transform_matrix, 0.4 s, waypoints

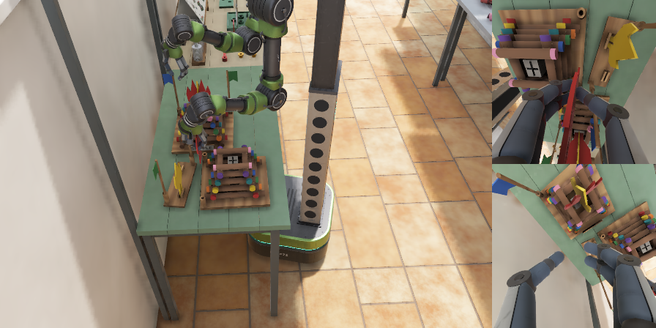R 493 187 1213, 0 0 -100, -97 26 0, 30, tips 0 -24 146, 12 23 146, -12 23 147. L 330 452 1075, -5 -20 -98, 98 18 -9, 0, tips 0 9 144, 12 -7 146, -12 -7 147. Base. Camera -189 1609 2203, 19 -68 -71, -97 -23 -4
right matrix: -0.259 -0.966 -0.001 0.493 -0.966 0.259 0.001 0.187 0.000 0.001 -1.000 1.213; gripper: 0.030; thumb: 0.000 -0.024 0.146; index: 0.012 0.023 0.146; middle: -0.012 0.023 0.147
left matrix: -0.192 0.980 -0.054 0.330 0.963 0.178 -0.201 0.452 -0.188 -0.091 -0.978 1.075; gripper: 0.000; thumb: 0.000 0.009 0.144; index: 0.012 -0.007 0.146; middle: -0.012 -0.007 0.147
base: 0.000 0.000 0.000

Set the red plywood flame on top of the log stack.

right matrix: -0.259 -0.966 -0.001 0.493 -0.966 0.259 0.001 0.187 0.000 0.001 -1.000 1.212; thumb: 0.000 -0.023 0.145
left matrix: -0.258 0.965 -0.055 0.215 0.944 0.239 -0.228 0.436 -0.207 -0.111 -0.972 1.110; thumb: 0.000 -0.011 0.133; index: 0.012 0.008 0.138; middle: -0.012 0.012 0.138
